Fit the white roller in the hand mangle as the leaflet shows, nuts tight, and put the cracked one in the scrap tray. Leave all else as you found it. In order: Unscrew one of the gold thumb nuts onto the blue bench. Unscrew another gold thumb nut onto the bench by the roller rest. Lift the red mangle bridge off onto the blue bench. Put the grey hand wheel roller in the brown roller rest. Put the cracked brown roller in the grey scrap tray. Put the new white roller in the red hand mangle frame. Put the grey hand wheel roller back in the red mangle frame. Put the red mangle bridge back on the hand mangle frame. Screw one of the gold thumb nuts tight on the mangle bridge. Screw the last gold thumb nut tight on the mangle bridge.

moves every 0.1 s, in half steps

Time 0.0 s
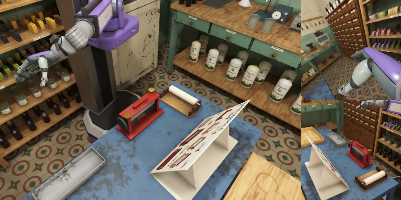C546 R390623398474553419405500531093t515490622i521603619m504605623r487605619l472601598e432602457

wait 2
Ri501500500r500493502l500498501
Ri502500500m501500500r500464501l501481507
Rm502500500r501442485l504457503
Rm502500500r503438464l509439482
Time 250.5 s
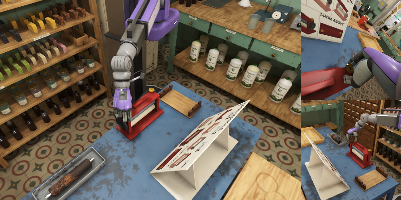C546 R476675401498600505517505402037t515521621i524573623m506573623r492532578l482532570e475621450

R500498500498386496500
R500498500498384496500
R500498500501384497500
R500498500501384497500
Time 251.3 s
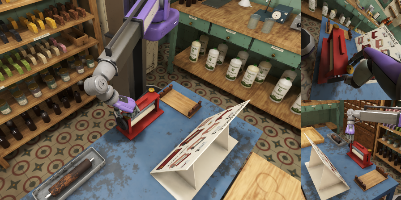C546 R475675401496600498596504529037t515521621i524573623m506573623r492532578l482532570e459622415

R502496499504428498500
R503496501
hold
R501498502501500502500
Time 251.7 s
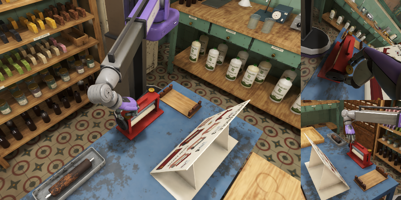C546 R476675401498600498582503558037t515521621i524573623m506573623r492532578l482532570e463622407

hold
hold
Ri500498500
R501500502t500504500i500495500m500496500
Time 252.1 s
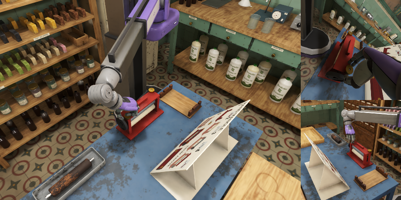C546 R476675401497600498582504558036t515521621i524572623m506573623r492532578l482532570e463622407

Ri500495500
Ri500495500m500496500
Rt500503500i500495500m500496500
R500498500500502500500t500503501i500495500m500496501
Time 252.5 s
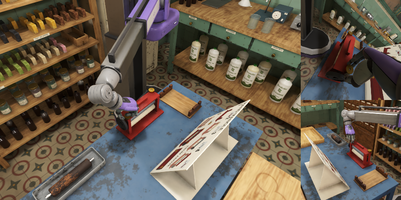C546 R476675401497600498582504558027t515525621i524566623m506568623r492532578l482532570e463622407

R500498500500506500500t500503501i500497500m500496501
R501498502500510500500t500504500i500499500m500501500
R501498502500520500500t500502499i500496499m500498499
R500498500500536500500t501512496i499491498m500493497r500499498l501500499
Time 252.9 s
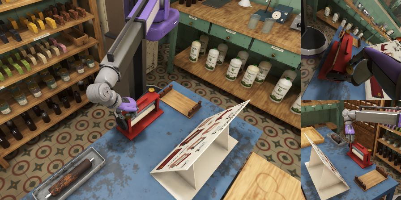C546 R476675401497600499588503547025t514527622i524566623m506567623r492532578l482532570e462622408

R500500500498568501500t503521493i498486497m500487496r500499496l502499497
R501498502498596501500t504526490i497483496m499484494l502499496
R501498502497608499500r500499496l502499496
R500498500497612499500r500499496l502499496
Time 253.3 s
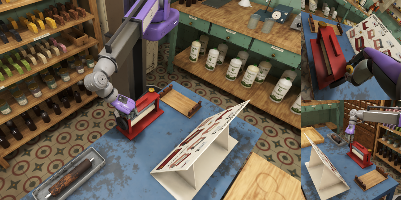C546 R476675401496600501598504480021t515528622i525564623m505565623r492530574l483531566e458622423

R500498500498612501500t504526489m500487494r500499496l501499496
R498498501498612501500r500499496l501499496
R499498503498610501500m500488495r500499496l501500497
R499498503498610501500r500499496l501500498
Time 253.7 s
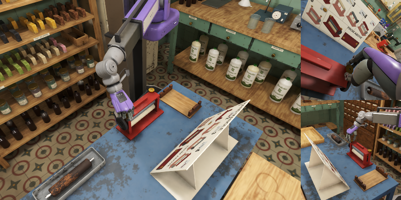C546 R476675401499600504544504410021t515528622i525564623m505565623r492529570l484530560e468622446

R499498503498612501500
R499498503499614503500r500499496l500501498
R499498503499612503500
R499498503499612503500r500500496
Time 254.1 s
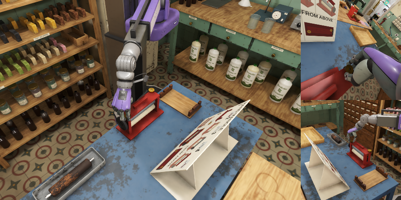C546 R476676401503600504473505404021t515528622i525564623m505565623r492528567l484530558e481621451

R501498502499612503500l500501499
R501498502500612504500
R499498503502612504500r500500497
R499498503502612504500
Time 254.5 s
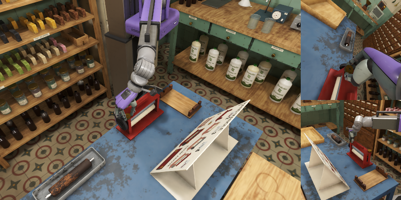C546 R476676401505600501411505454021t515528622i525564623m505564623r492528565l483531557e497622443

R501498502502612504500
R502498504503614501500
R502498504503612501500
R501498502503610501500
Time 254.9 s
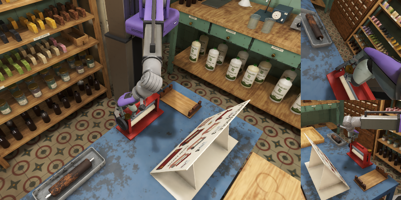C546 R475676401504600498406504534021t515528622i525563623m505564623r492528564l483531557e502622424

R501498502503612501500
R501496502502606499500
R501496502504566498500
R501496502504524498500
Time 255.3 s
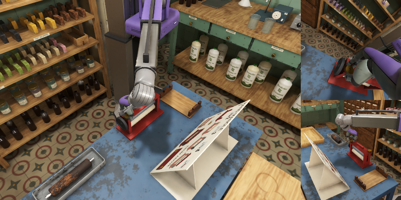C546 R475676401502600497442504581021t514528622i524563623m505564623r492528564l483531557e496622408

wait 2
Rt502514496i498493499m500494498r500500499
Rt499500500i500499500m500499500r499500500
Rt500499500i500501500m500501500r499500500
R503498501500498500500r500500499
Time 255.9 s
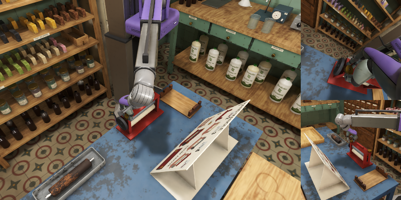C546 R475675401502600497442503581024t514526622i525564623m505565623r492528565l483531557e495622407

R503498501500494500500t500500499i500501500m500501499r501500500
R501498502500482500500t500499500i500501500m500501500
R501498502498444501500t500495500i500505500m500505500l500500501
R501498502498408501500t500494500i499510499m500508500r499501506l499501504
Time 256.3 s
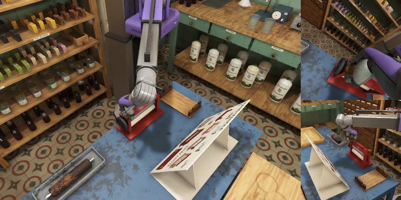C546 R475675401503600498427504569028t514524622i525567623m505568623r493528565l483531557e498622411

R502498504500388500500t500496500i499508499m501507500l499500506
R499498503498386501500t501499500i499504499m501503500l500500510
R501498502498386501500r499502508l500501507
R501498502498384501500r500501503
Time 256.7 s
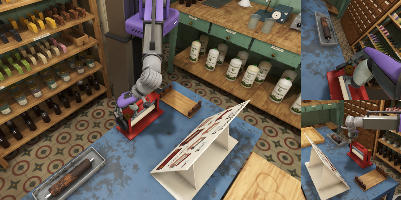C546 R475675401504600501400504493038t515521622i524574623m506574623r492530573l482531565e502622431

R501498502498384501500r500501503l500501502
R502498504497386499500r500501503l500501502
R502498504497384499500
R499498503497384499500l500500503
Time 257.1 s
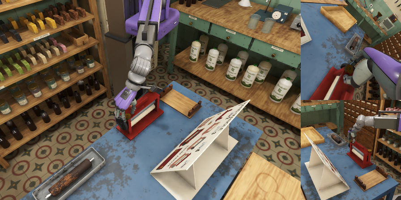C546 R476676401502600505440505420038t515521622i524574623m506574623r492531577l482533568e492621448

R498498501497388499500
R498498501496390497500
R500498500496390497500l500500501
R500498500496386497500
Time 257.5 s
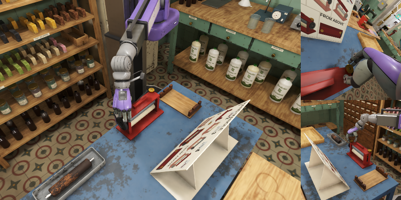C546 R476676401498600505517505402038t515521622i524574623m506574623r492531578l482532570e475621450

R500498500498386496500
R500498500501384497500
R500498500501384497500
R500498500501384497500
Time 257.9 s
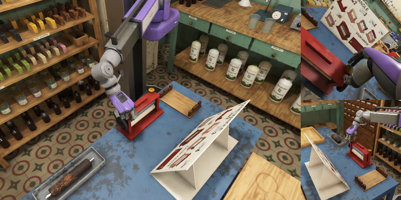C546 R476676401496600502585505448038t515521622i524574623m506574623r492531578l482532570e461622435

R501498502501386497500
R501498502504386498500
R501498502504384498500
R500498500502390499500
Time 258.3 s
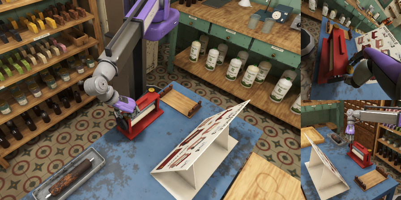C546 R476676401496600498596504529038t515521622i524574623m506574623r492531578l482532570e459622414

R500498500502428499500
hold
R501496502503494501500
hold
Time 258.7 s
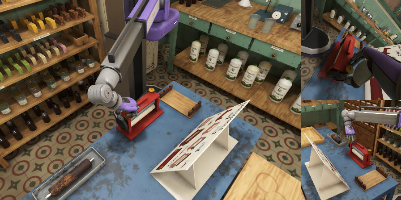C546 R475675401497600498581503558038t515521622i524574623m506574623r492531578l482532570e463622407

Rt500501500m500498500
Rt500505500i500497500m500495500
R501498502500502500500m500495500
Rt500504500i500497500m500495500
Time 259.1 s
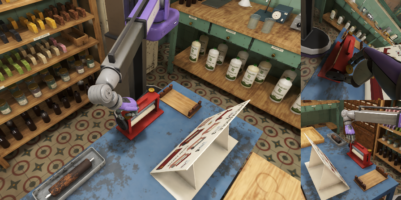C546 R476675401497600498581503558031t515524622i524572623m506570623r492531578l482532570e463622407

Rt500504500i500497500m500495500
Rt500504500i500497500m500495500
R503498501500502500500m500499500
R503498501500504500500t500499500i500497500
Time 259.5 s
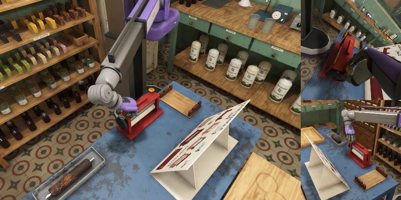C546 R476675401497600498582503557026t515527622i524569623m506567624r492531578l482532570e463622407

R501498502500508500500m500500499
R501498502500520500500i500497500
R501498502500534500500t500504499i500501500m500497499
R501498502500564500500t501515496i499495499m500492498r500499497l501500498
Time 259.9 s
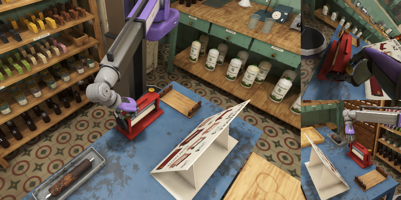C546 R476675401497600499590503544026t515526622i524567623m506567623r492531578l482532570e461622410

R501500502498592501500t502524492i499490498m500487496r500499496l501499496
R501498502498608501500t503527489i498488497m499485494r500499496l502499496
R502498504500612500500t504525490r500499496l502499496
R502498504498614501500t505526490i498488497m499485494r500499496l502500496
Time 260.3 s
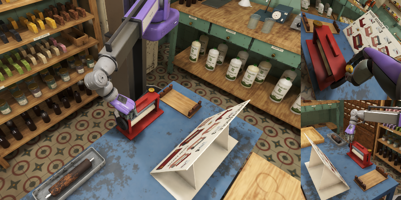C546 R476675401496600502596504472021t514529621i523566623m506565623r492530575l483531566e458622428

R501498502498610501500r500499496l501499496
R501498502498612501500r500499496l501499496
R501498502498612501500r500499496l500499496
R502498504497610504500
